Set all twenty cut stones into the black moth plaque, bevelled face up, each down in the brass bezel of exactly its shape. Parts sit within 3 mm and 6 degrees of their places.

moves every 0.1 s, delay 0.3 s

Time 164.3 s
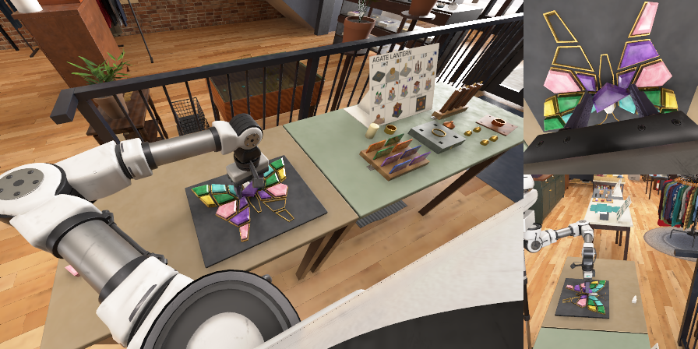C549 R494627342500600500409500458065e417563295

R526502490500529499500
R516502494500517499500
R507504497500508500500
R502507499
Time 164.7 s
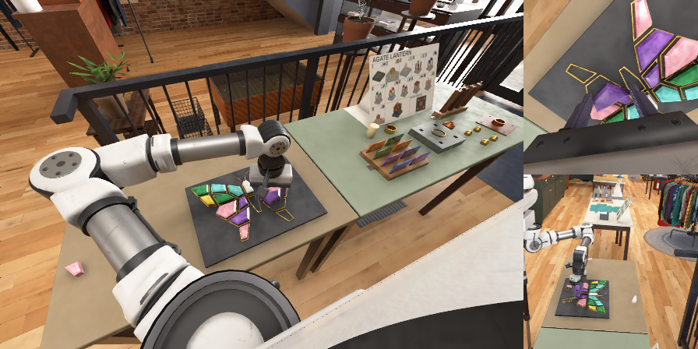C549 R508628336500600500401500512065e424564305

R500507500
R499505500
R500502500
hold
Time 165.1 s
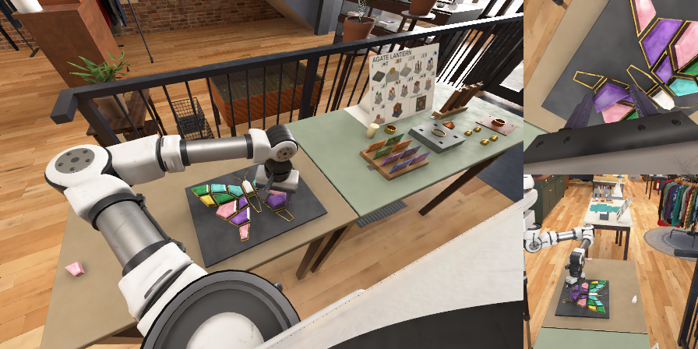C549 R509631336500600500402500519065e425566306

hold
hold
R499505500
R499509500
R500511500
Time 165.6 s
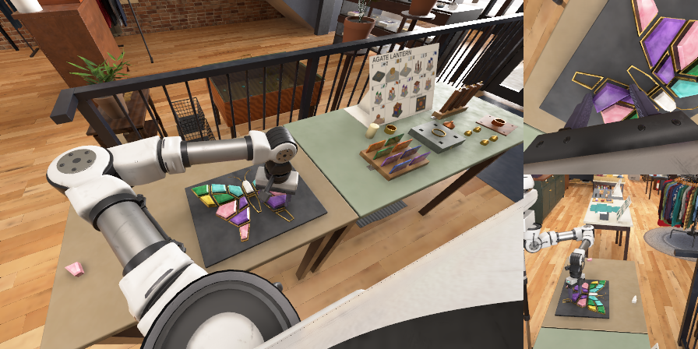C549 R509631336500600500402500519065e425566306

R500511500
R500507500
hold
hold
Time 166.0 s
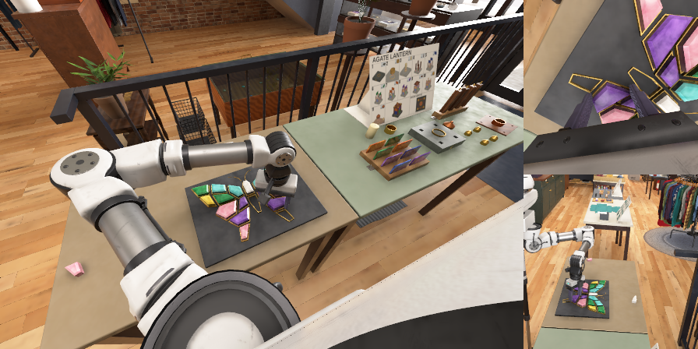C549 R509636336500600500402500519065e425568307

R500501500500500500510
R500501500500500500505
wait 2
R500501500
hold
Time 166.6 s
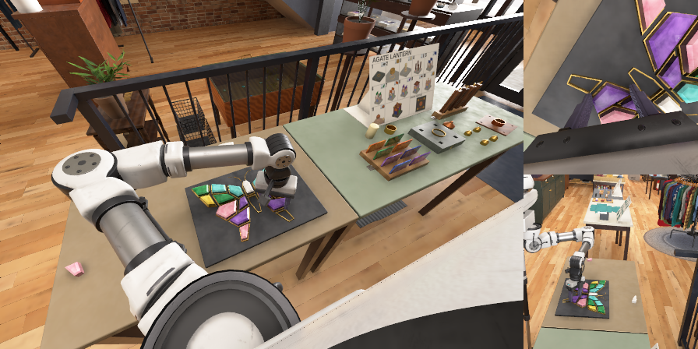C549 R509636336500600500402500519072e425568307

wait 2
R500490500
R499482501
R495485507500499500500
R490492516500498500510
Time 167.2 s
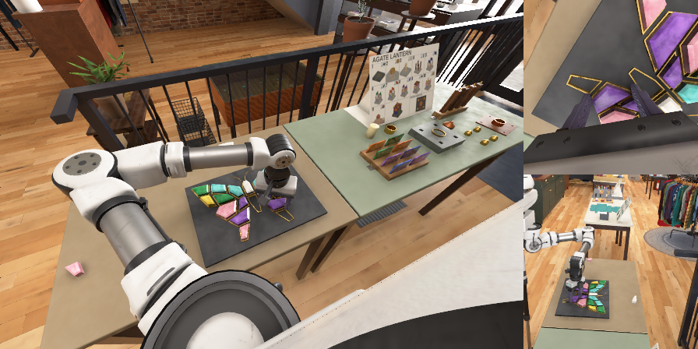C549 R509636336500600500402500519070e425568307

R481494532500495500500
R472494545500493500500
R467496552500493500500
R466499554500492500500e501506502
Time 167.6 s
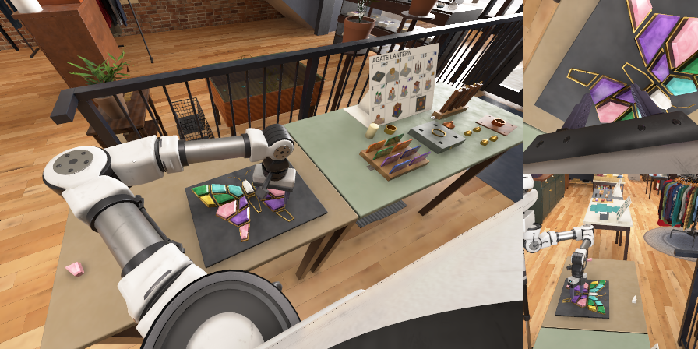C549 R506630341500600500401500517070e424565305

R466501555500492500500
R466501556501492500500
R466500556501492501500
R466500555501492501500
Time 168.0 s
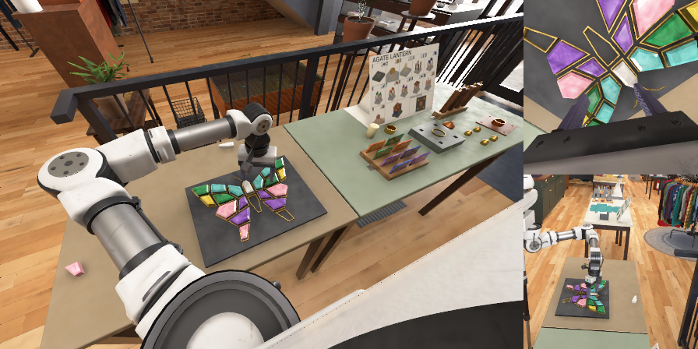C549 R492629363500600499400500505080e424567305

R466501555501492501500
R466503555501492501500
R466505554501492501500
R469506551501493501500
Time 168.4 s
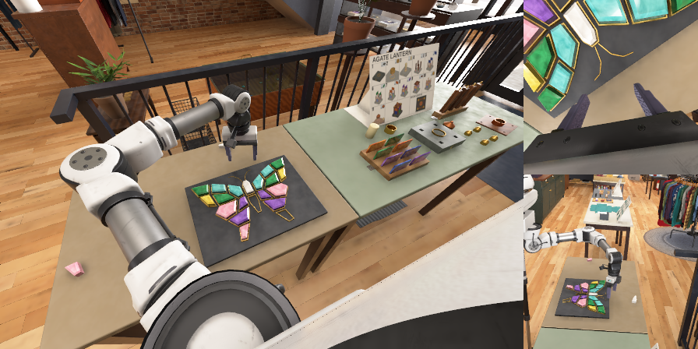C549 R478628386500600499400500494080e430568312

R477506538501495501500
R486505524501497501500
R493506511
R499506504
